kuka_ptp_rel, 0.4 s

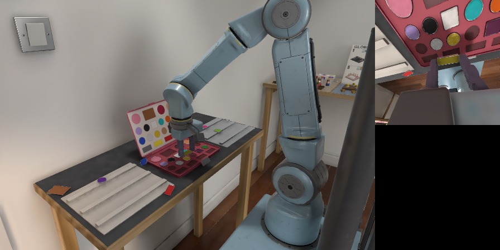R joints 3 7 22 128 -19 54 12, 390 97 57, 0 -1 -100, -9 -100 1, 39. Torso joints 321. Camera -72 631 441, 59 -71 -38, -77 -63 -1

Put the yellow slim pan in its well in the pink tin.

PTP_REL {A1 0.99, A2 -0.46, A3 -0.24, A4 3.31, A5 1.71, A6 -3.99, A7 -3.72}
GRIP(35.8)
